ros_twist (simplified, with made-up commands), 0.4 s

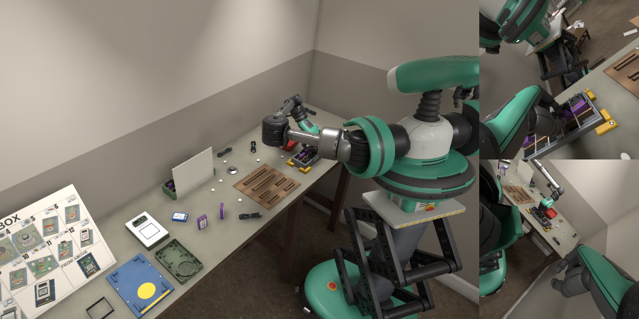R 211 -331 322, 1 0 -100, 71 71 0, 3, tips 15 34 124, 16 60 125, 6 43 74, -10 40 66, -22 39 60. L 424 190 67, -4 -3 -100, 86 50 -5, 0, tips 15 -36 124, 16 -58 126, 7 -45 63, -10 -42 56, -22 -42 50. Base. Camera -658 815 964, 76 -21 -62, -27 -96 0

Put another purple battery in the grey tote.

right_twist: {linear: {x: 0.000, y: 0.000, z: 0.000}, angular: {x: 0.00, y: 0.00, z: 0.00}}
right_gripper: {position: 0.003}
right_thumb: {thumb_x: 0.000, thumb_y: 0.000, thumb_z: 0.000}
right_index: {index_x: 0.000, index_y: 0.000, index_z: 0.000}
right_middle: {middle_x: 0.000, middle_y: 0.000, middle_z: 0.000}
right_ring: {ring_x: 0.000, ring_y: 0.000, ring_z: 0.000}
right_little: {little_x: 0.000, little_y: 0.000, little_z: 0.000}
left_twist: {linear: {x: -0.001, y: 0.000, z: -0.009}, angular: {x: 0.00, y: 0.00, z: 0.00}}
left_gripper: {position: 0.000}
left_thumb: {thumb_x: 0.001, thumb_y: 0.009, thumb_z: 0.003}
left_index: {index_x: -0.002, index_y: -0.008, index_z: 0.004}
left_middle: {middle_x: 0.000, middle_y: 0.000, middle_z: 0.000}
left_ring: {ring_x: 0.000, ring_y: 0.000, ring_z: 0.000}
left_little: {little_x: 0.000, little_y: 0.000, little_z: 0.000}
cmd_vel: {linear: {x: 0.000, y: 0.000}, angular: {z: 0.000}}
